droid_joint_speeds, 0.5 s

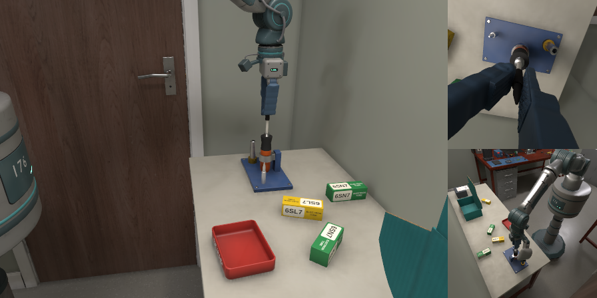R joints -11 66 55 0 58 22, 750 138 197, 0 -1 -100, 19 98 -1, 10. Torso joints 356. Camera 422 -656 478, 22 88 -42, 97 -25 -1

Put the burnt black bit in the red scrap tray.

[0.10, -0.34, 0.58, -0.11, -0.37, 0.36, 1.00, 0.000]
